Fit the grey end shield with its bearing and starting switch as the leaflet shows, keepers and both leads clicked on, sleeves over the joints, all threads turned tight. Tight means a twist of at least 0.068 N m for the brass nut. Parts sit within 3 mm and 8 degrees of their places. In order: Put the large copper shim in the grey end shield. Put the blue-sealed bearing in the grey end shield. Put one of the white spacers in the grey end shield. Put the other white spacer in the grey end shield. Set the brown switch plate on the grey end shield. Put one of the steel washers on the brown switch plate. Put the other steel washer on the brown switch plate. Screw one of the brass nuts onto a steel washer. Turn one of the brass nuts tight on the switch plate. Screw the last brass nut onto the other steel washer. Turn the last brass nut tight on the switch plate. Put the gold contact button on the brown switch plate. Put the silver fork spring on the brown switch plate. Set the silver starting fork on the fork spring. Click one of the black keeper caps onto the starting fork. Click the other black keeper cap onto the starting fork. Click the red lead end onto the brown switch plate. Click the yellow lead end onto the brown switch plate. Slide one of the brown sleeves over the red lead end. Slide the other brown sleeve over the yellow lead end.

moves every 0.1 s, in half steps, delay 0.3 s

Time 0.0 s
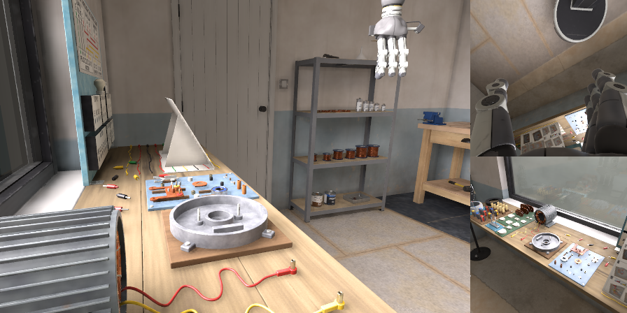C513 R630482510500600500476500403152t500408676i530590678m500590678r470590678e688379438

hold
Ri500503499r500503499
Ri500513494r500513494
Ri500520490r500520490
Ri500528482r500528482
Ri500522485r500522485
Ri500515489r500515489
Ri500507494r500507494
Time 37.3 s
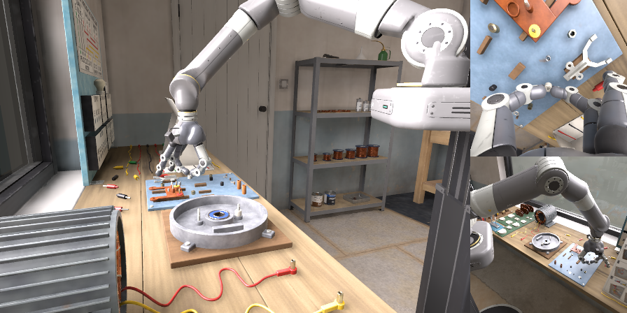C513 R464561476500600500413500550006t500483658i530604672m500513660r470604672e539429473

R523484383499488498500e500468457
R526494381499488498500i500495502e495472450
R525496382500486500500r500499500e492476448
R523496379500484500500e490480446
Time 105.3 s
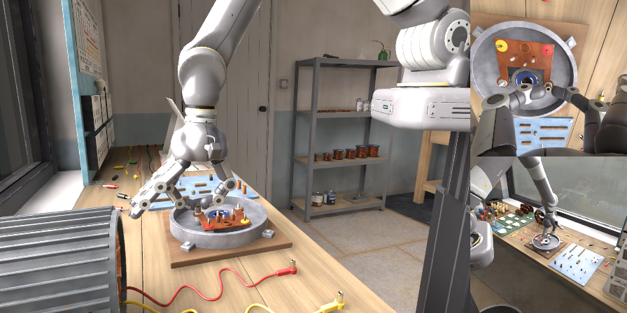C513 R481558392496600497422495438009t500483658i530624657m500515661r470622660e540410413

R500500500500392500500
R500500500500392500500
R498500501500394500500
R501500502499392498500r500503497
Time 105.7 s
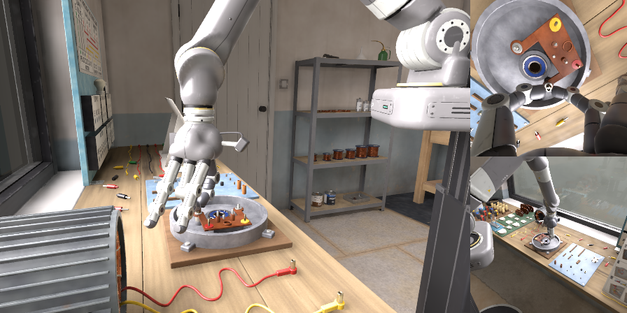C513 R481558392499600495497495400009t500483658i530624657m500515661r470621661e536412425

R500500500499394498500
R500502500500396500500
R500500500500396500500r500503497
R500500500500396500500
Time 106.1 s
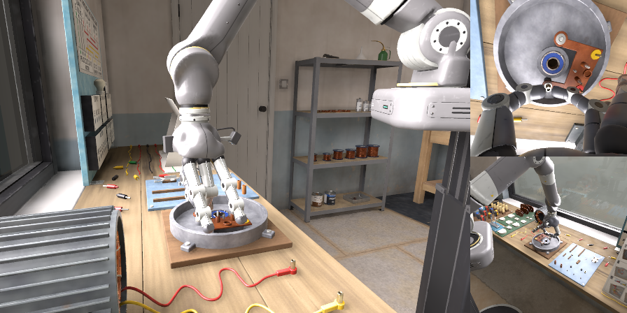C513 R481558392504600496564494424009t500483658i530624657m500515661r470620661e533417435

R500500500500414500500r500503497e492520527
R502500499500456500500r500503497
Rr500503497
Rr500503497
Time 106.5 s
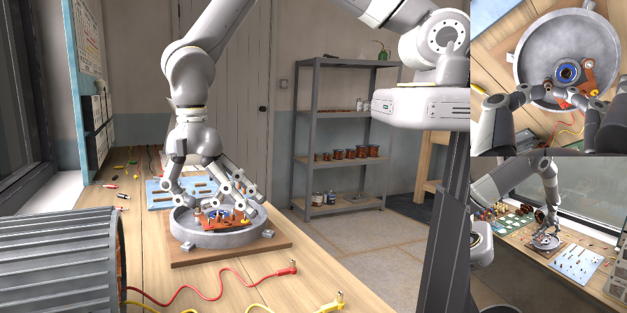C513 R481558392505600499600495492009t500483658i530624657m500515661r470618663e531421440

Rr500504496
Rt500505500m500494500r500509492
Rr500509492
Rt500505500
